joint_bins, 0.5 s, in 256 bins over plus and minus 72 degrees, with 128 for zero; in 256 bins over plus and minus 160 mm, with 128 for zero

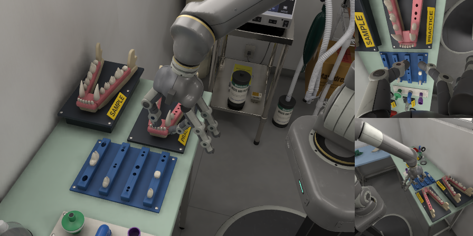R joints -49 4 -61 131 -4 42 172, 475 -74 117, 19 -2 -98, -92 35 -19, 20, tips 0 -23 176, 30 124 157, 0 21 178, -30 124 157. Torso joints 705. Base. Camera 480 554 746, -4 -72 -70, -100 1 5

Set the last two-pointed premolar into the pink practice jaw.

96 134 107 127 141 129 126 34 128 128 128 128 128 128 128 128 128 128 128 128 127 128 128 128
